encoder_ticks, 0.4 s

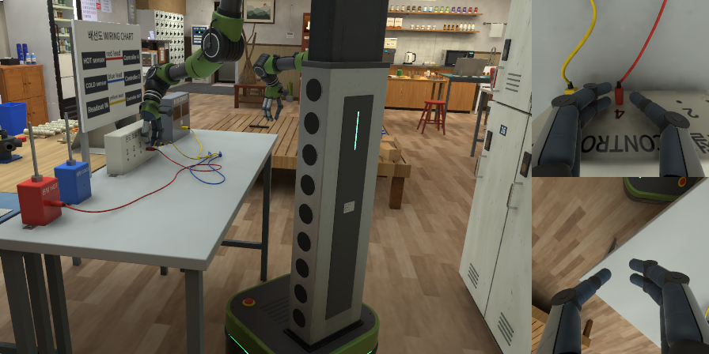R joints -10 4 79 -40 -84 -87, 491 -217 108, 0 0 -100, -20 98 0, 25, tips 0 -22 146, 12 20 147, -12 20 147. L joints 13 8 68 -36 -95 -61, 441 369 68, 0 1 -100, -62 78 1, 24, tips 0 21 146, 12 -20 146, -12 -20 147. Torso joints 817. Base. Camera -994 957 437, 75 -58 -31, -60 -80 3
1929,2098,2948,1588,1088,1064,25,0,-22,146,12,20,147,-12,20,147,2192,2138,2819,1639,972,1359,24,0,21,146,12,-20,146,-12,-20,147,817,0,0,2048

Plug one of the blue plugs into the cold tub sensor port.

1929,2098,2947,1588,1088,1064,25,0,-22,146,12,20,147,-12,21,147,2123,2051,2990,1626,920,1290,24,0,21,146,12,-20,146,-12,-20,146,817,0,0,2048
